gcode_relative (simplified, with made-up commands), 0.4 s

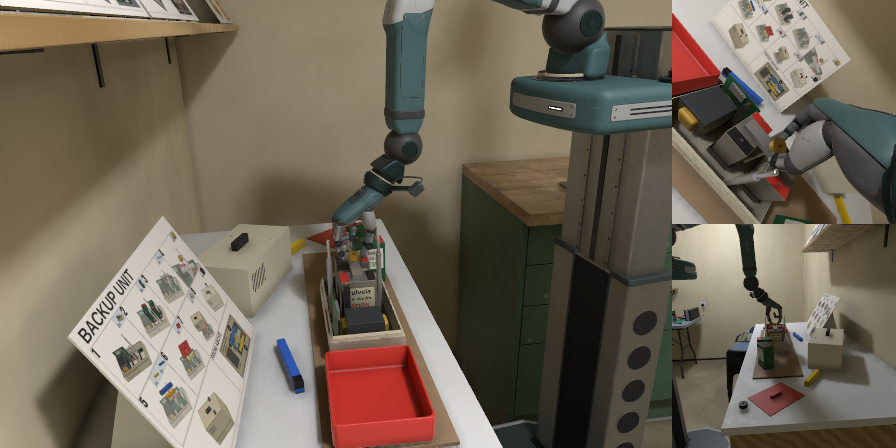R 533 25 148, 0 -3 -100, 100 6 0, 13, tips 16 28 124, 15 67 125, 6 45 69. Camera 785 1007 587, -20 -92 -35, -97 23 -5

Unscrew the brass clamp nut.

G91 G1 X0.0 Y0.0 Z0.0 A0.0 B0.0 C0.0 S0.0
M100 (thumb) -2.7 9.9 -2.3
M100 (index) 2.0 -10.6 -2.4
